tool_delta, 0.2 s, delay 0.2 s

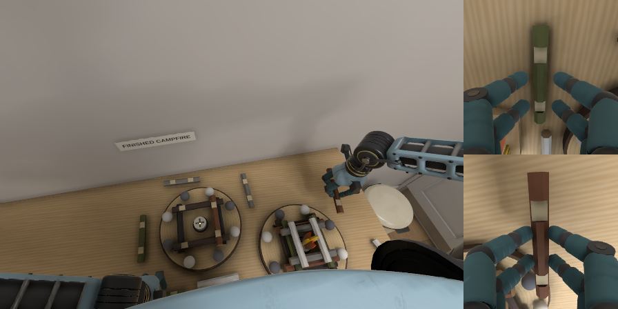R 330 625 279, 0 100 0, 100 0 -5, 12, tips 19 -15 130, 19 14 131, -19 15 131, -19 -14 131. L -195 659 -8, 0 100 0, -15 0 99, 26, tips 18 21 131, 19 -21 131, -19 -21 131, -19 21 131. Base. Camera 1463, 0 84 55, 100 0 0

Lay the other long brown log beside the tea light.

R519388494501500495488t500511496i500482492m500483493r500518492 L500500500500500500499t500500500i500499500m500500500r500500500 B500500500
